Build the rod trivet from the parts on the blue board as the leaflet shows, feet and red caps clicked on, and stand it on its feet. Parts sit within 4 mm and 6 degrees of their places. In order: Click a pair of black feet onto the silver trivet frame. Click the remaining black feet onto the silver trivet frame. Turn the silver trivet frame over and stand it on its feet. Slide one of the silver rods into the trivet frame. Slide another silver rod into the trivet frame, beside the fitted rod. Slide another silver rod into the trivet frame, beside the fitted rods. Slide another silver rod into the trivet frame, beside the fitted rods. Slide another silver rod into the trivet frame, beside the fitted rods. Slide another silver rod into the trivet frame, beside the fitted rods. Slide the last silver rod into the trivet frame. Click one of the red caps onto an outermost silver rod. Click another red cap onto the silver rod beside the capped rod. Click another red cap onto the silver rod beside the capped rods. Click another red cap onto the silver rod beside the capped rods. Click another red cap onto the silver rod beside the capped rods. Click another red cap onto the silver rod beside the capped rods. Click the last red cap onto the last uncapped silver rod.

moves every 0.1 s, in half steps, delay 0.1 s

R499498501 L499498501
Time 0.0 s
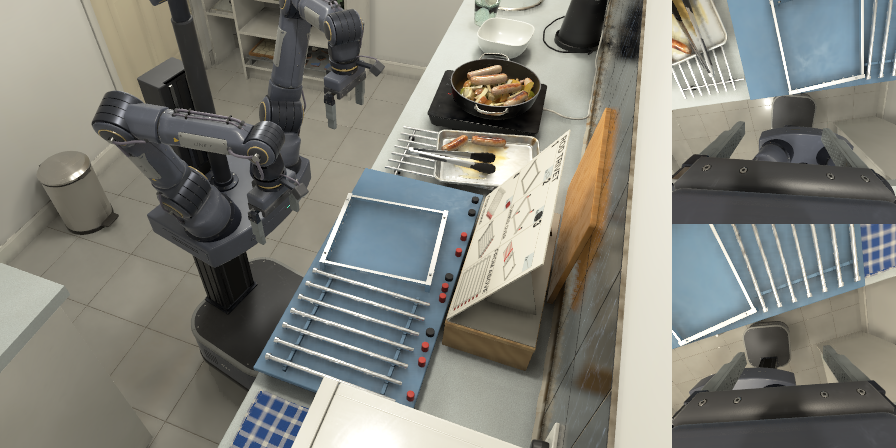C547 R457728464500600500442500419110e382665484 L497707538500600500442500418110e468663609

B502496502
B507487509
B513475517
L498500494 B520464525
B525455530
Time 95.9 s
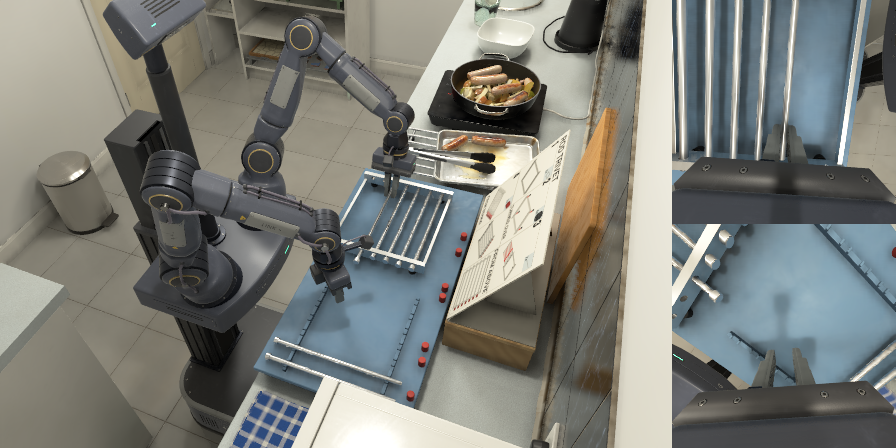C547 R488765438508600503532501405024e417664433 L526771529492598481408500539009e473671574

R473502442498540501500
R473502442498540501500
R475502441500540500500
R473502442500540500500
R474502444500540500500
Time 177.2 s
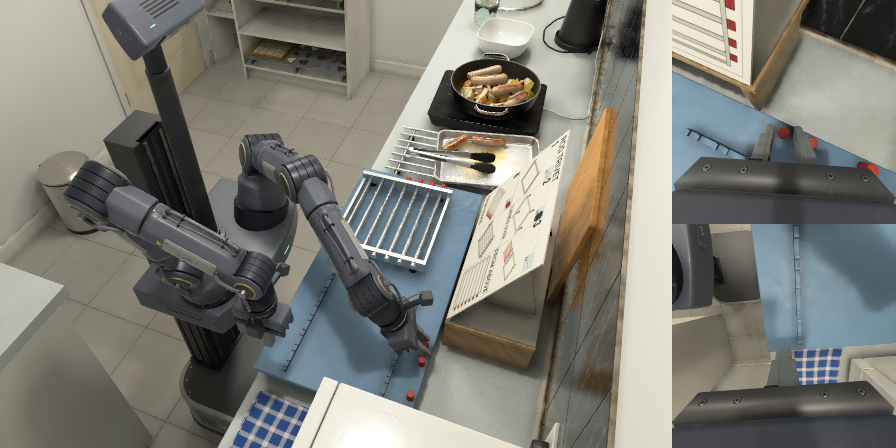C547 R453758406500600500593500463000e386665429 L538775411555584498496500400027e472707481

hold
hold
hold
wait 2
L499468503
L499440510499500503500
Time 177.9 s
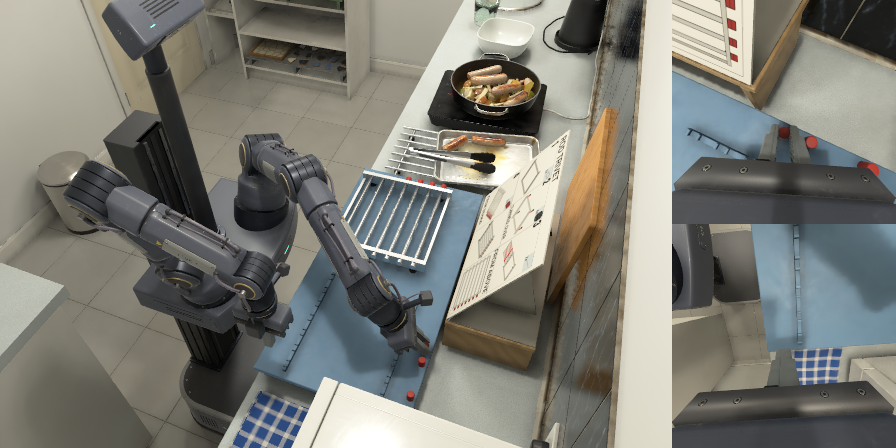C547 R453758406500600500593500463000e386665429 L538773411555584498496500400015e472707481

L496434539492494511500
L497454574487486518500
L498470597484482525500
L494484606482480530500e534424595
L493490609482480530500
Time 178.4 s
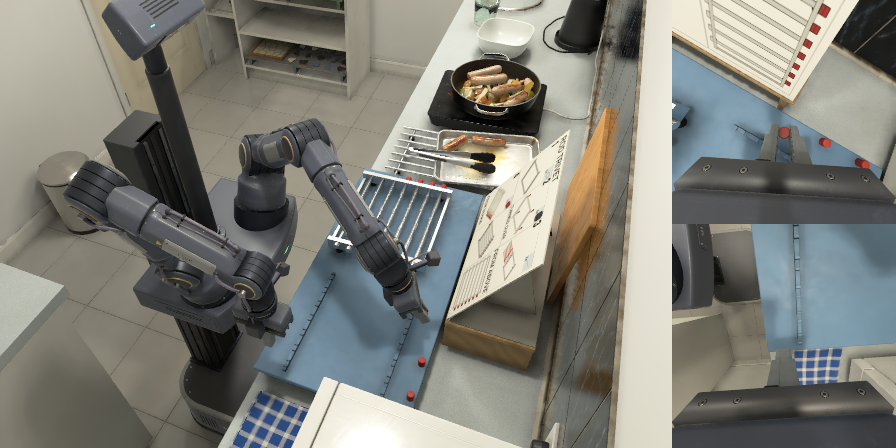C547 R453758406500600500593500463000e386665429 L538762429540591493508489401015e476688498

L495490608482480530500
L494490606482480530500
L494488606481480531500
L494490606482480530500
R501498506 L494490606482480530500
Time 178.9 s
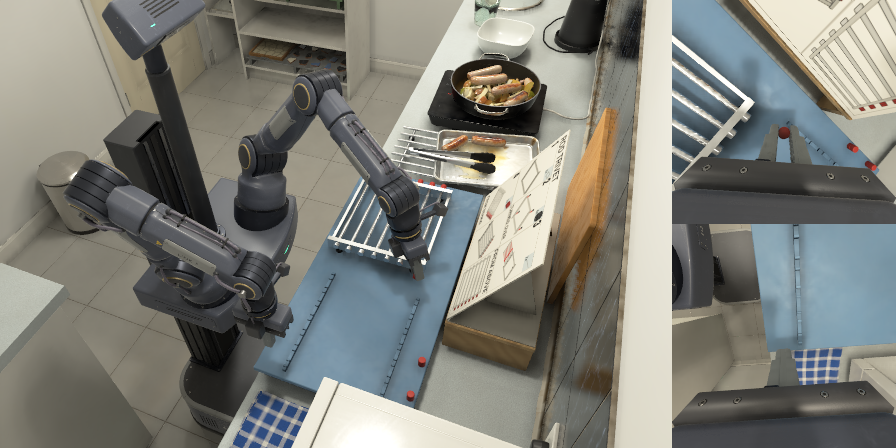C547 R453758406500600500593500463000e386665429 L537760456517597482530478407015e482676525

R515502524 L494492606482480530500
R533508548 L496494605481480528500
R550512571 L497496604481480528500
R559514584 L497496604482480530500
R562516589 L496496605482480530500
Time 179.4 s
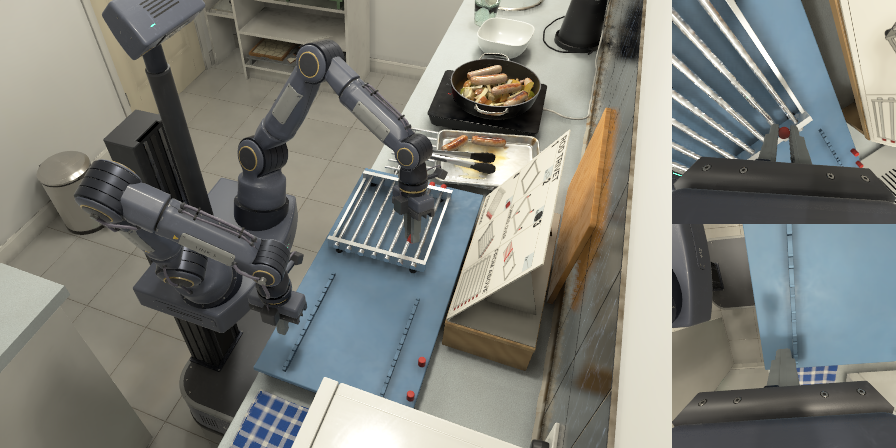C547 R463760419500600500593500463000e395664428 L536759483497595468553474419015e483672549

R564516588 L495498603481482528500
R564516588e578498517 L496500600481482528500
R563516586 L497500599481480528500
R564516588 L496502602482480530500
R563516591 L497502604482480530500
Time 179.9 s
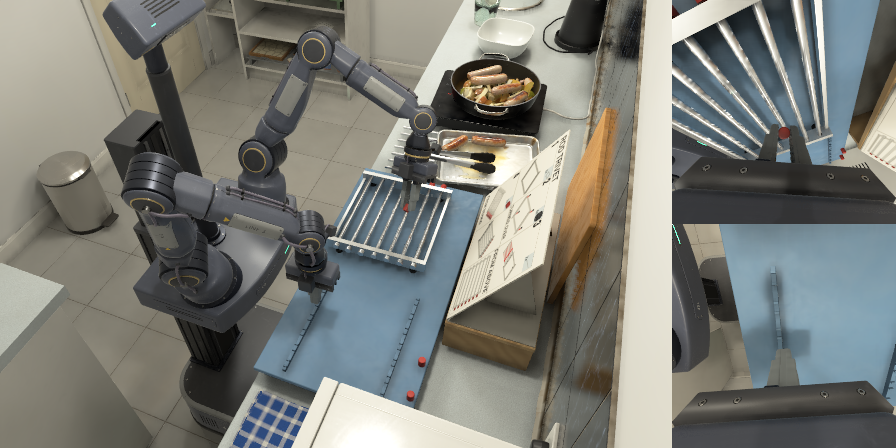C547 R480765442500600500593500463000e415664433 L535759510481584450572478435015e481673564

R561516587 L498504601481482528500
R563516586 L496506602481482528500
R562514585 L497506599481480528500
R557514579 L499504598482480530500
R544512565 L498504601482480530500
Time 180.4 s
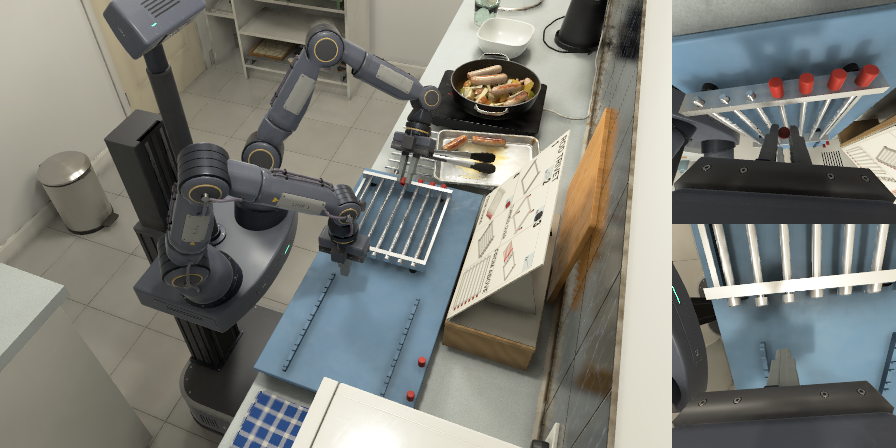C547 R498770466500600500593500463000e435668443 L535760539470566431588491454015e485679574

R531508545 L497508595483482527500
R517502527 L493520567486486521500
R508500519 L491534534492492514500
R504498516 L491540505497496506500
R504498516 L492536490
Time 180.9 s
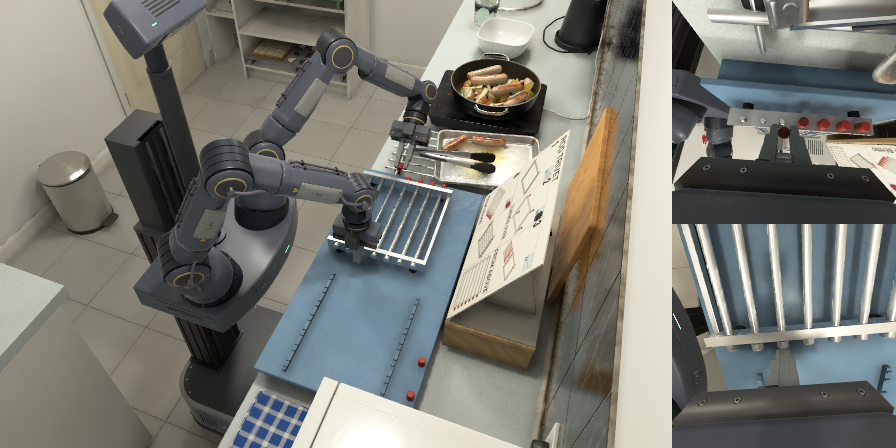C547 R502771473500600500593500463000e440670448 L534767551469555422593500462015e492687580

L494522489
hold
hold
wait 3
L495498496
hold
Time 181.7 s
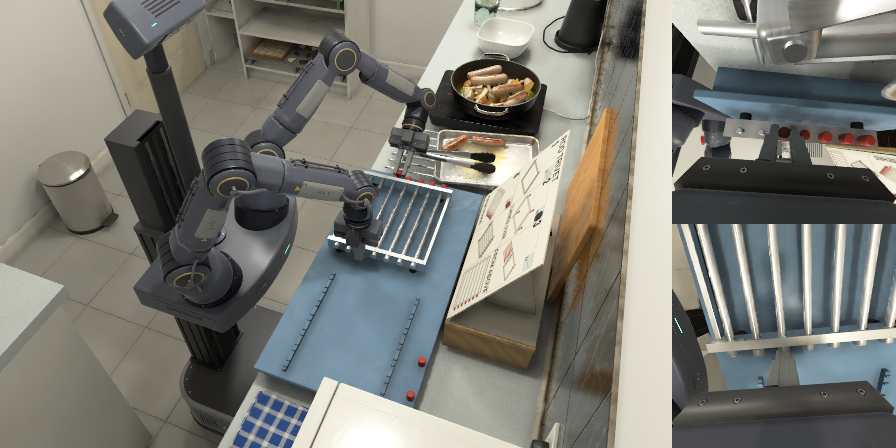C547 R503770474500600500593500463000e441671448 L534770550469555422593500463015e493688580

hold
hold
R499500503 L494498494
R500500504 L490498490
L491498487
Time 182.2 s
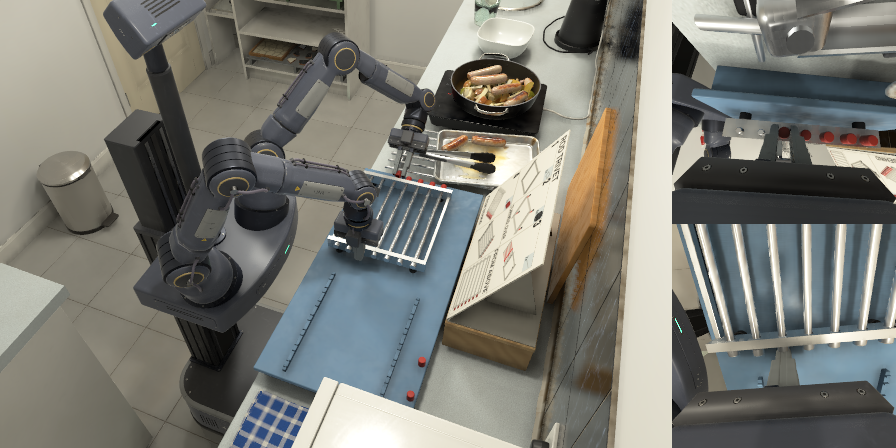C547 R503771474500600500593500462000e441671448 L533770549469555422593500463015e492688580

R499498503 L493498488
L493498488
L493498488
L493498492
hold
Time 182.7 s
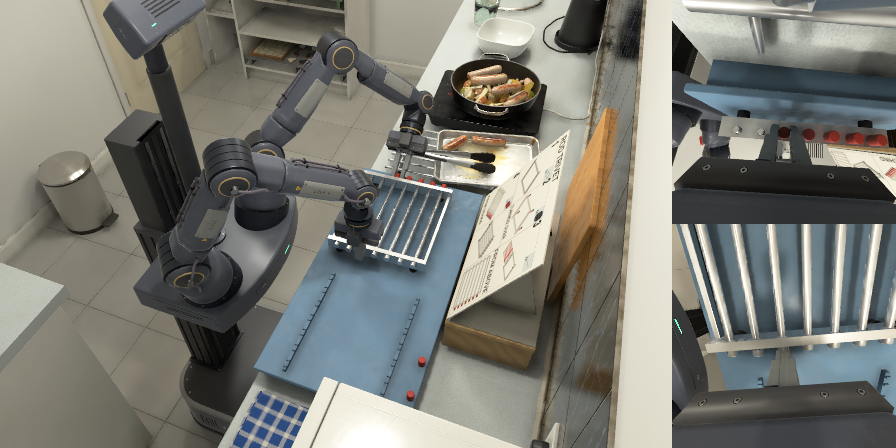C547 R503771474500600500593500463000e441671448 L532770547469555423593500463015e492686579

L494498494498500501500
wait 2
L492498486
R500498504 L489498479
R500498509 L488498474
R503498514 L487498473
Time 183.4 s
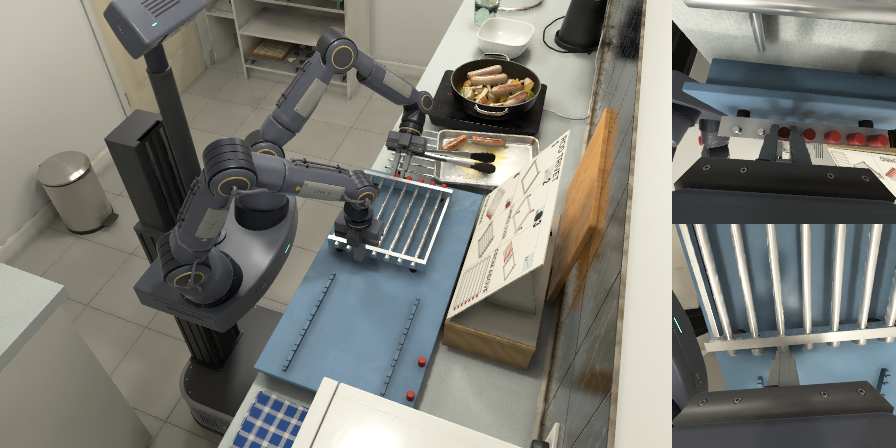C547 R503771474499600499593500462000e441671449 L531770546470556423593500463015e491686579

hold
R501498515
R499498507e498498505 L491498484
R496498500 L495498491
R494498494 L497498499
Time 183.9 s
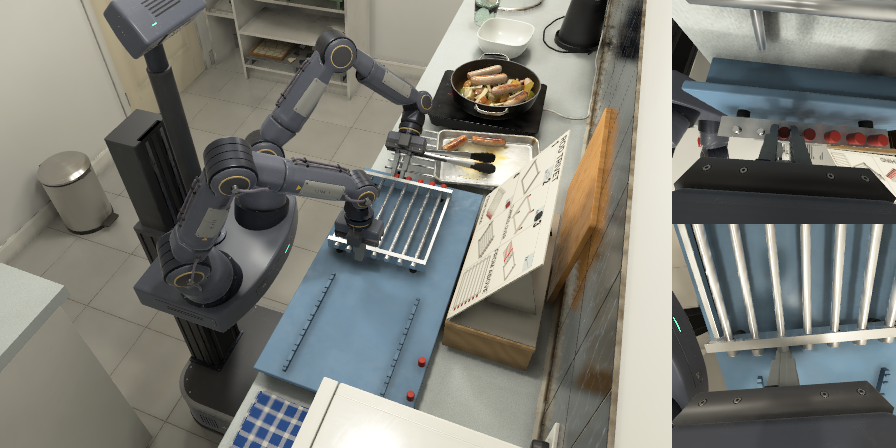C547 R503771474499600499593500463000e441670449 L531770546469556423593500463015e491686579

R494498489 L499498503
hold
L499498503
hold
hold
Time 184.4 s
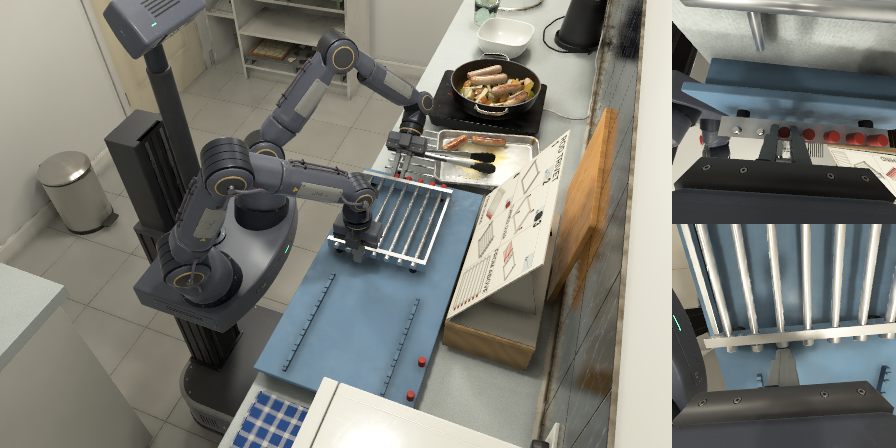C547 R502770472500600500593500463000e440670448 L532770546469554422593500463015e492687579

hold
hold
R496500497
hold
R496498497
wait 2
R481496474 L498498501500500500510
R465494448 L497498499500500500509
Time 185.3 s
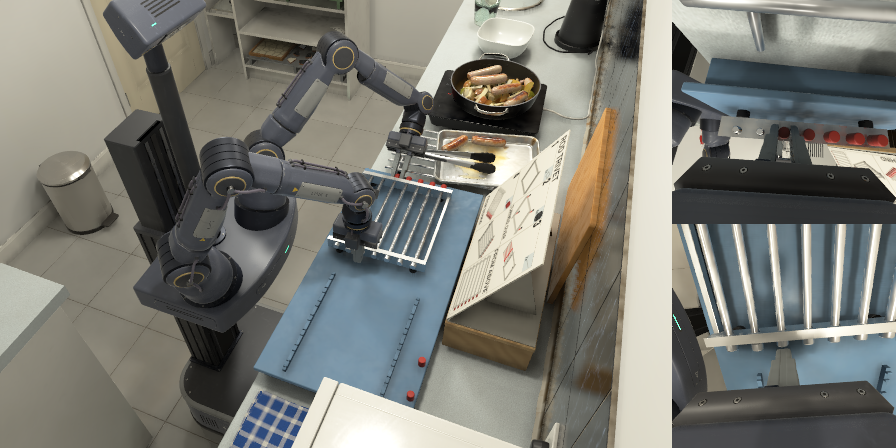C547 R501770471500600500593500463000e439669447 L532770546469554422593500463015e492687579

R448488426
R437484414
R432482412
R430480409 L498494501
R431480410 L501470506
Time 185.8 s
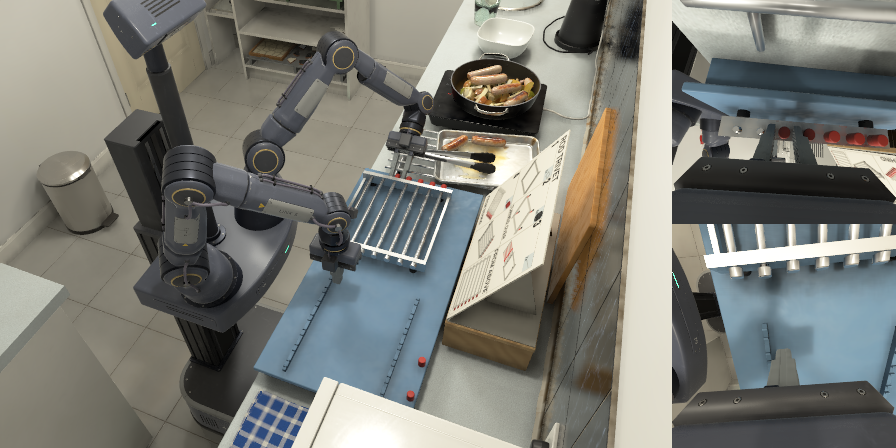C547 R485766449500600500593500463000e421665435 L532770546469554422593500463024e492687579

R432482412 L503446505503502496503
R428482409 L501450472506510485500
R428482409 L499470432510518476500
R431482410 L498488408511522471500
R433482411 L497494403513522470500
